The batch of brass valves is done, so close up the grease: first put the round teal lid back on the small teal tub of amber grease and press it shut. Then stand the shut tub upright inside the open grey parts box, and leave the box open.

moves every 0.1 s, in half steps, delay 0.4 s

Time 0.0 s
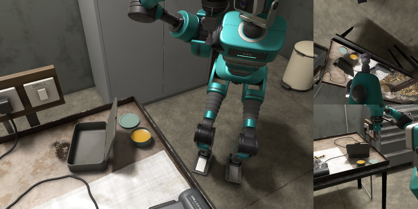C540 R533585419500600500595500469040e485573459

hold
R494506499500508500500
R481514497498520499500
R466526495496534498500
R453536495495550497500
R442542493493560496500
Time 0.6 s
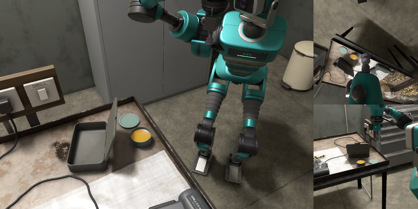C540 R532586419500600500594500466040e484573459

R440544492493564496500e467524543
R440546492493564496500e469532535
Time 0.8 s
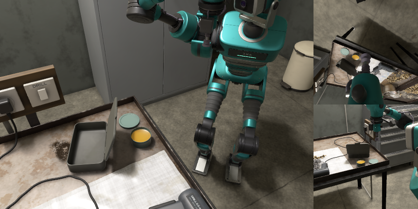C540 R529589419501600499589499455040e482575461

R440546492495564497500e467544530
R440548492495564497500
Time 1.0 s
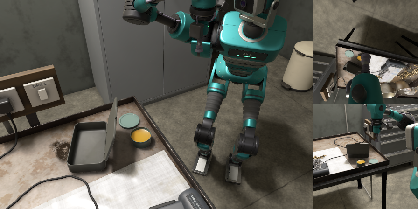C540 R522593418502600496577496436040e478578465

R440548492495566497500
R442546493496566495500
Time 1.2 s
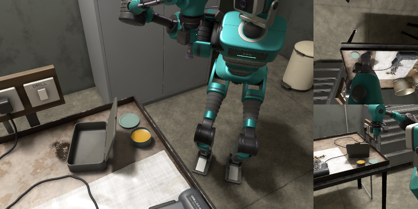C540 R516598417502600493559494419040e474582469

R442548493497564496500
R442548493496564498500
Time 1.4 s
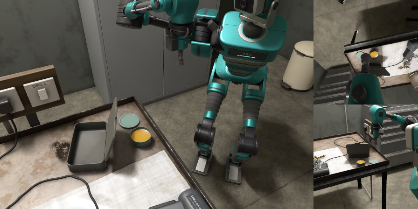C540 R509604416501600491537491408040e471586472

R443550492496564498500
R445550492497564496500e490518526
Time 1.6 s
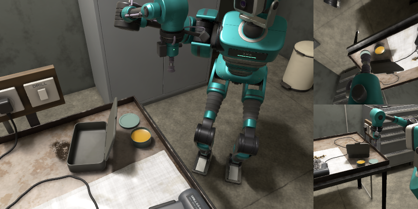C540 R503609415500599489513490401040e469590475

R445550492497564496500
R445550492496564498500
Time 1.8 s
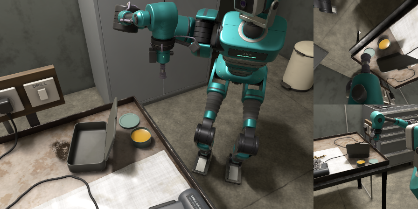C540 R496614414498599489488489401040e467593478

R445552492499566497500
R447554493499560497500
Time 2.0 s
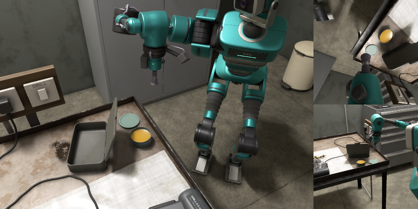C540 R490620413497599489464488407040e466595481

R448556494499552497500
R457550495498536499500
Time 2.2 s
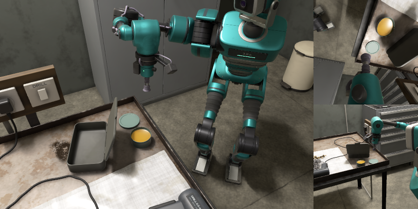C540 R484626412495599489443488419040e466597482

R469536494
R483522498
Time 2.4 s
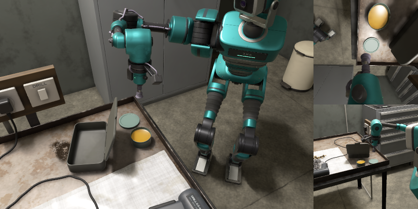C540 R478631412494599490425489435040e465600483

R493510501
hold
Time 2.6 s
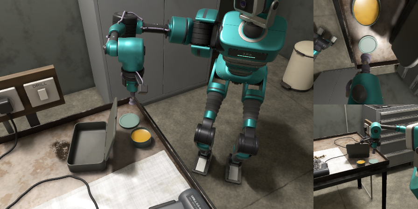C540 R473637411493599491416489447040e465602484

R500500500
hold
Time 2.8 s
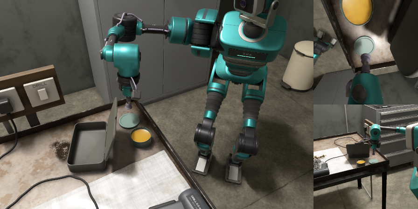C540 R471640411493599490416489448040e464603484

hold
R503520499500500500460
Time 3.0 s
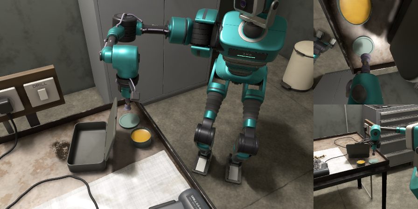C540 R471640411493599490416489447040e464603484

R503542499
R503554499
R502556501e497510501
R502544501e498506499
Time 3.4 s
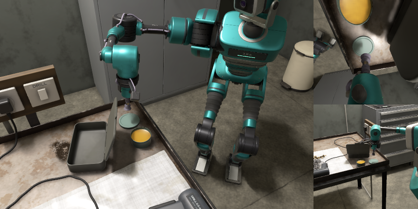C540 R471641411493599490416489447040e464603484

R500528500e498504499
R500514500
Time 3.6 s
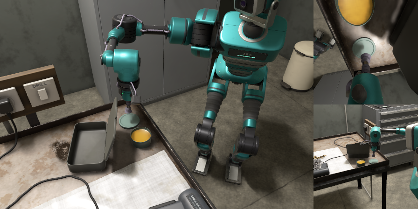C540 R471646411493599490416489447000e464605484

hold
hold
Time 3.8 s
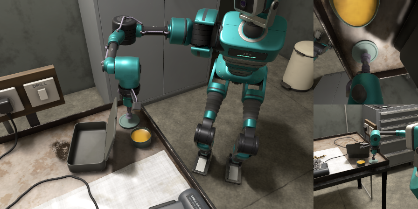C540 R471652411493599490416489447000e464606484

R500486500
R502462501
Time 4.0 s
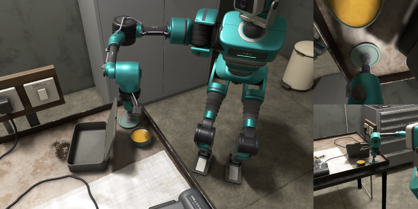C540 R471654410493599490416489447000e464606484

R507432495500500500500
R516414488
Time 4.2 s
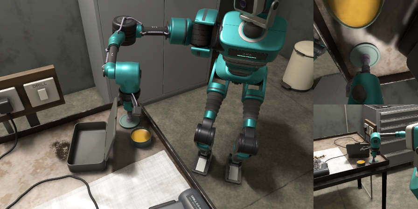C540 R471654411493599490416489447000e464606484

R538428468503500499500
R557456447
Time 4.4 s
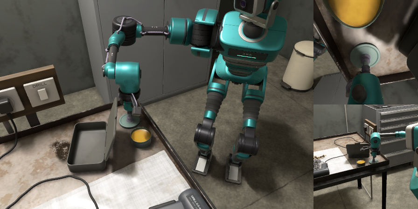C540 R471652410493599490416489447000e464605484

R546480425e525472420
R524494415e531476419
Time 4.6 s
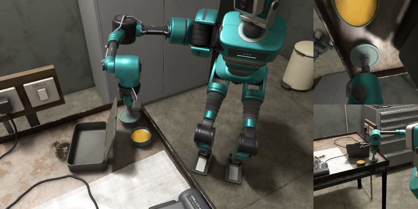C540 R472643410493599490416489447000e465602482

R509500430498500499500e526492437
R502502455e518498460
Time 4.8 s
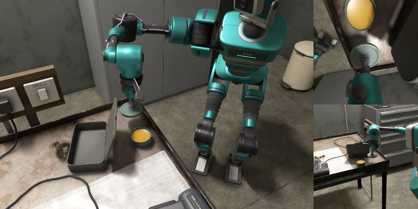C540 R477637406494599491416490447000e467599475

R498500478
hold
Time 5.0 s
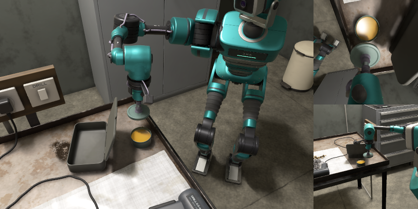C540 R482635397494599492416491447000e470597466

hold
hold
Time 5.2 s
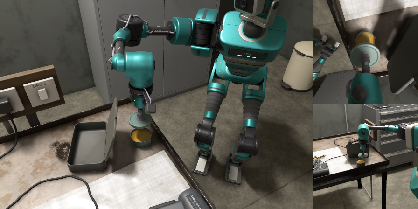C540 R483635390494600492416491447000e472596461

hold
R501516498
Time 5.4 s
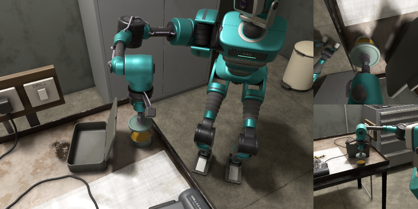C540 R482635388494599492416491447000e473596461

R502532496
R502540496
R502542496
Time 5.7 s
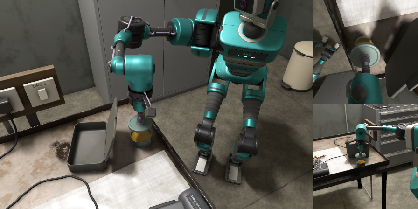C540 R482635388494599491416490447000e472596461

R501534498
R500522500
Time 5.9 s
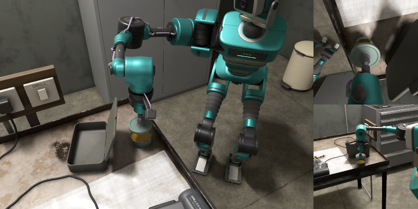C540 R483638388494599492416490447000e472598460

R500516500
R500516500
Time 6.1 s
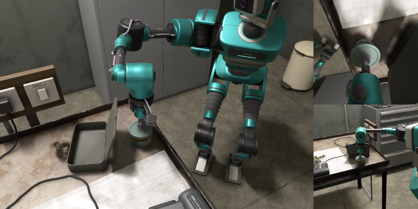C540 R483643388494599492416491447000e472600460

R500524500
R499532502
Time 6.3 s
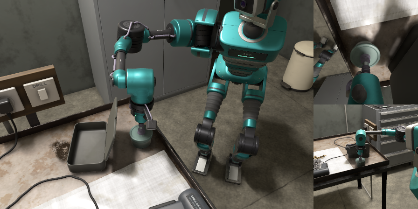C540 R483645388494599492416490447000e472601460

R498538504
R497538501
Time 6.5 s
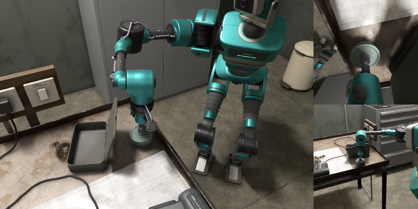C540 R483646387494599492416491447000e472601460

R500532500
R500530500
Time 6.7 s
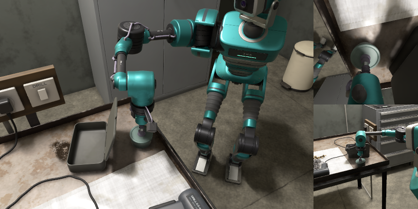C540 R483647387494599491416490447000e472602460

hold
hold
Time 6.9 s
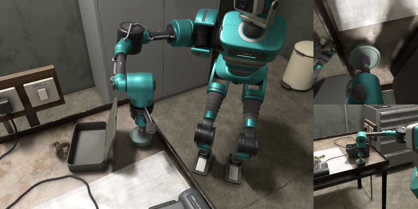C540 R483649388495599490415490447000e471602460

R500510500
R500486500
R501446498
R500408500
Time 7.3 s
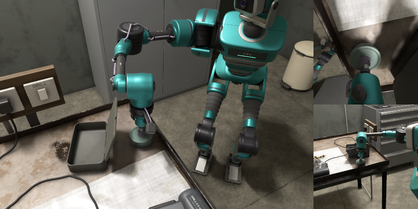C540 R483649388495599490415490448000e471603460

R497394501
R493394501e515454494
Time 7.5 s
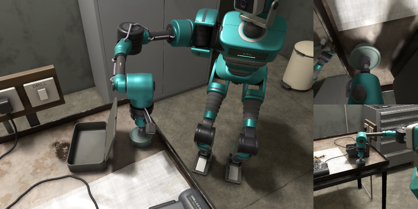C540 R483649388495599491415491447000e472602460

R488394505e516450495
R479396509e516454500
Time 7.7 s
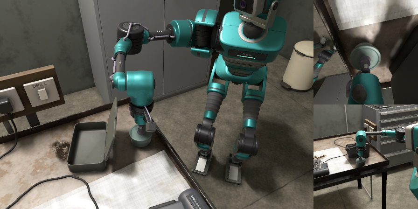C540 R483641387494599491416490447000e472598460

R458408514
R440426517
